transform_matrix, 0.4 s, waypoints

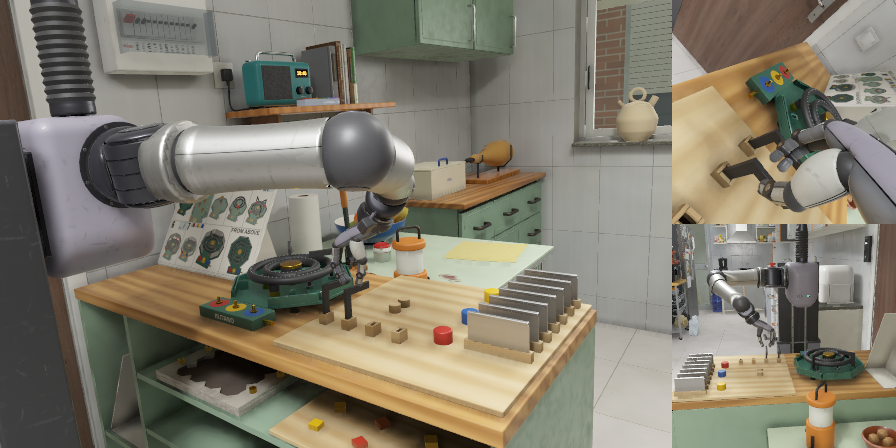R 410 -204 99, 0 0 -100, -2 100 0, 18, tips 13 24 105, 20 54 105, 6 54 105, -8 34 55. Base. Camera -287 -789 390, 74 65 -20, 65 -76 -8
matrix: -1.000 -0.016 0.004 0.410 -0.016 1.000 0.000 -0.204 -0.004 0.000 -1.000 0.099; gripper: 0.018; thumb: 0.013 0.024 0.105; index: 0.020 0.054 0.105; middle: 0.006 0.054 0.105; ring: -0.008 0.034 0.055
base: 0.000 0.000 0.000

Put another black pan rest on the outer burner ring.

matrix: -1.000 -0.016 0.003 0.411 -0.016 1.000 0.001 -0.204 -0.003 0.001 -1.000 0.081; gripper: 0.019; index: 0.020 0.055 0.105
